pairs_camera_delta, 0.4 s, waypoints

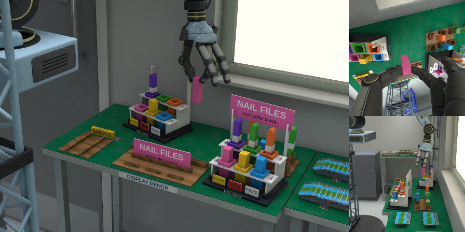R 75 -128 1730, 3 97 25, 72 15 -67, 19, tips 0 -23 176, 30 94 176, 0 20 178, -30 97 176. Camera 1605, 2 -91 -41

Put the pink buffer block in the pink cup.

position x=-123 y=-38 z=+77 rotation rx=+0.4 ry=+3.6 rz=+2.4 grip=-14 thumb thumb_x=+0 thumb_y=+8 thumb_z=-3 index index_x=+0 index_y=+0 index_z=+0 middle middle_x=+0 middle_y=-12 middle_z=-4 ring ring_x=+0 ring_y=+0 ring_z=+0
